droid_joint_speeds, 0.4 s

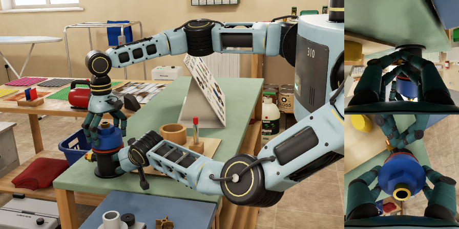R joints 93 30 -105 51 101 -80 -24, 616 -269 118, 0 0 -100, 71 70 0, 77, tips 19 -46 131, 19 47 131, -19 48 131, -19 -47 131. L joints 42 -10 -54 56 -133 35 66, 559 -219 49, 39 -75 -54, 89 46 0, 0, tips 19 6 130, 19 -7 131, -19 -6 130, -19 7 130. Torso joints 752. Base. Camera 383 790 548, 3 -94 -33, -100 -1 -5

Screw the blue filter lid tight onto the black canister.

[0.06, -0.01, -0.11, 0.01, 0.09, 0.03, 2.04, 0.44, 0.000, 0.000, 0.000, 0.000, -0.004, -0.002, 0.000, -0.005, -0.002, 0.000, 0.003, -0.002, 0.00, 0.01, 0.00, 0.02, -0.02, 0.01, 0.02, 1.00, 0.000, 0.000, 0.000, 0.000, 0.000, 0.000, 0.000, 0.000, 0.000, 0.000, 0.000, 0.000, -0.005, 0.000, 0.000, 0.000]
